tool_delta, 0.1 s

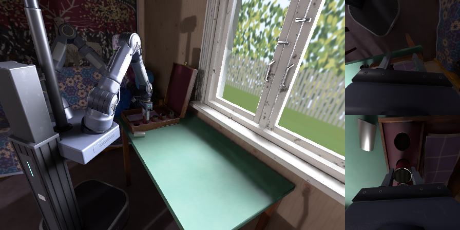R -158 580 1109, 0 100 0, -55 0 84, 45. L -406 517 1149, 0 100 0, -18 0 98, 55. Base. Camera 669, 3 45 89, 100 -6 0

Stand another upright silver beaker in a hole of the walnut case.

R500499509500500500492 L500500500500500500500 B500500500
